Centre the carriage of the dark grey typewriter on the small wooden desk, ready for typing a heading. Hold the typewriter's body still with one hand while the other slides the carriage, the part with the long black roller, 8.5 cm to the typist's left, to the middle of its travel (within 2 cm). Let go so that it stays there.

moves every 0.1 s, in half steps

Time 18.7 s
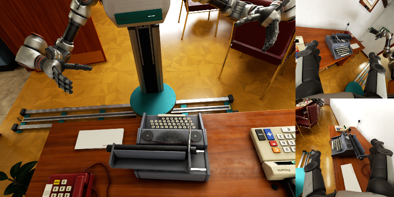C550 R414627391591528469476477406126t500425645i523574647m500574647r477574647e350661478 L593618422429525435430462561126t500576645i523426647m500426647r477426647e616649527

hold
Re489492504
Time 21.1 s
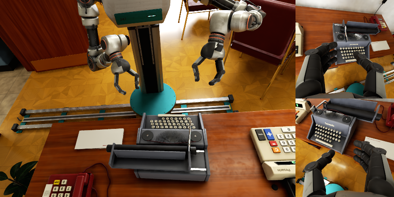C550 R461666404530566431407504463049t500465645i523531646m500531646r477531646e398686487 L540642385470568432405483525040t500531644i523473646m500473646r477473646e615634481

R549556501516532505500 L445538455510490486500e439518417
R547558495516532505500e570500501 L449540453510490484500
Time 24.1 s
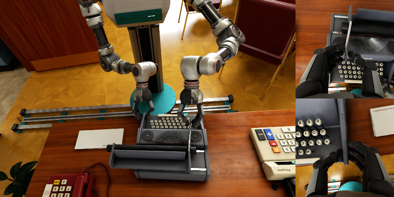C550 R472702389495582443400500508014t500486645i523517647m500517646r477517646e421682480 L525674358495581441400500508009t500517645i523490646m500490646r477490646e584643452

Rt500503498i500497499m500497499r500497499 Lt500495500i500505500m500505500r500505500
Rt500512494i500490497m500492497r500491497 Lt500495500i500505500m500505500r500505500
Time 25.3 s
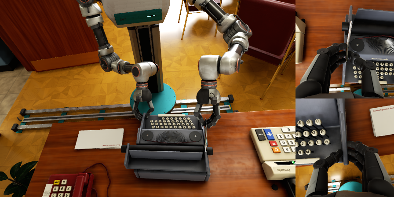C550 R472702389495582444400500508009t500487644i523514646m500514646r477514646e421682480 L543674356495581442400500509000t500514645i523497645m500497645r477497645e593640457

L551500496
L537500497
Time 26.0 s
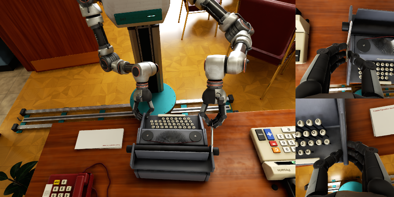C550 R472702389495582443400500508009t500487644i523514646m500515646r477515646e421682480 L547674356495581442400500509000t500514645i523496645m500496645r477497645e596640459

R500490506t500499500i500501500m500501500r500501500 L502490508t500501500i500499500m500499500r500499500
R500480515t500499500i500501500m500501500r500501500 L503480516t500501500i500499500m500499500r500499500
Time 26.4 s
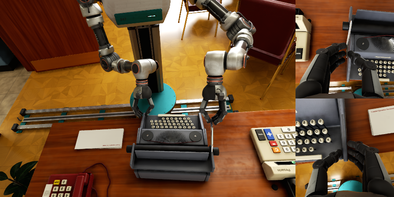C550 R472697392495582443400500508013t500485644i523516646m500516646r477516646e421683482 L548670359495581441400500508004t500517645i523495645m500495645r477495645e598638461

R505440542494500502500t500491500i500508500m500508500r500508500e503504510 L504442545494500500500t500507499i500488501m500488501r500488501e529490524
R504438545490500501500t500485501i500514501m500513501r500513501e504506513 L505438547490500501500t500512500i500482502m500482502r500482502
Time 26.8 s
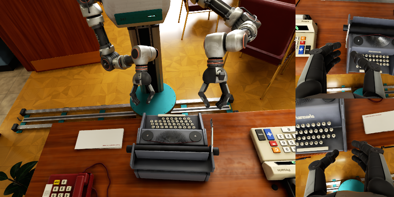C550 R472683402495578437400500508038t500473645i523529647m500529647r477529647e422684484 L549656369495576435400500508030t500527645i523479646m500479646r477479646e605635467

R506434544488502502500t500482500i500515500m500515500r500515500e511500507 L503436547488500502500t500518500i500481500m500481500r500481500
R505442541488502502500e511500503 L503442543490500501500t500511500r500486500
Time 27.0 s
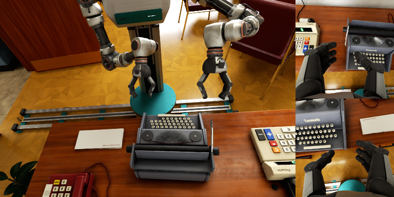C550 R473676407495575434400500508060t500461645i523540647m500539647r477540647e423684485 L549648375495573431400500508052t500537645i523467647m500467647r477468647e609632470

R504456532492500501500e508500499 L504456532492500501500t500505500i500492500
R502470520494500502500m500502500e498496488 L502472520
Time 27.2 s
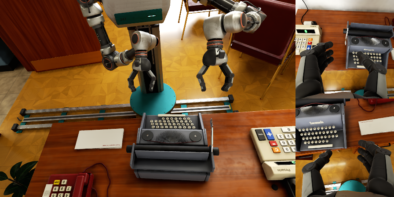C550 R473671411495572431400500508069t500456645i523543647m500543647r477543647e424684485 L549643379495570429400500508063t500542645i523461646m500461646r477461646e611631472

R502484508e494494487 L501486508498500501500
R501496502e498498494
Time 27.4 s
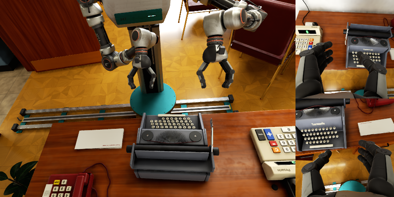C550 R473668412494571430400500508070t500455645i523544647m500543647r477543647e423683484 L549641380495569428400500508064t500542645i523460647m500460646r477460646e612630473

hold
hold
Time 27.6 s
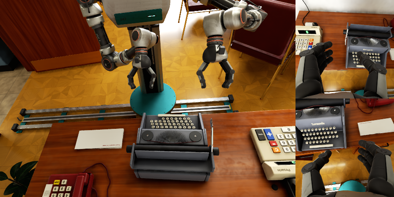C550 R473669412494571430400500508071t500455645i523544647m500544647r477543647e423683484 L549641380494569428400500508064t500542645i523460647m500460646r477460646e612630473

hold
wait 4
L501500502
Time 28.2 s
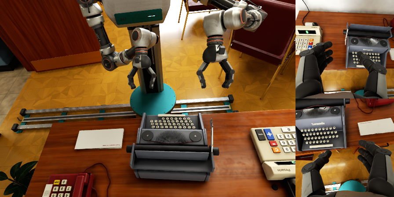C550 R473669412494571430400500508071t500455645i523544647m500544647r477543647e423683484 L549641380494569428400500508064t500542645i523460647m500460646r477460646e612630473

hold
L500500500
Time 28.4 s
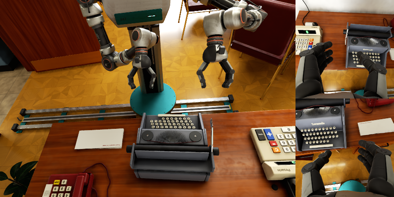C550 R473669412494571430400500508071t500455645i523544647m500544647r477543647e423683484 L549641380494569428400500508064t500542645i523460647m500460646r477460646e612630473

hold
hold
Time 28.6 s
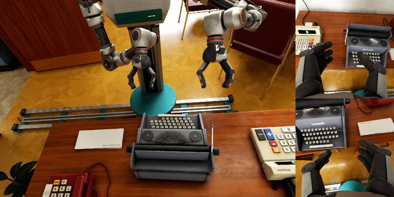C550 R473669412494571430400500508071t500455645i523544647m500544647r477543647e423683484 L549641380494569428400500508064t500542645i523460647m500460646r477460646e612630473

hold
hold
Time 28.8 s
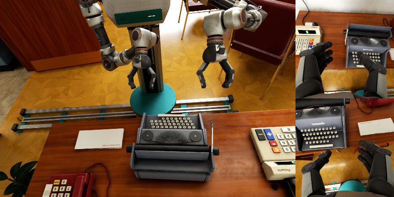C550 R473669412494571430400500508071t500455645i523544647m500544647r477543647e423683484 L549641380494569428400500508064t500542645i523460647m500460646r477460646e612630473

done
